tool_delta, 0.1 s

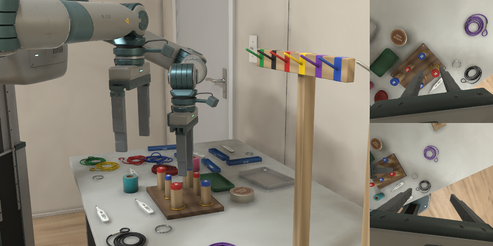R -121 257 1007, 0 100 0, -27 0 -96, 128. L -7 408 1244, 0 100 -1, -27 0 -96, 56. Base. Camera 1317, 0 22 98, 100 2 0

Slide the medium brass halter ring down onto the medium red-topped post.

R500500500500500500500 L542477503500500500500
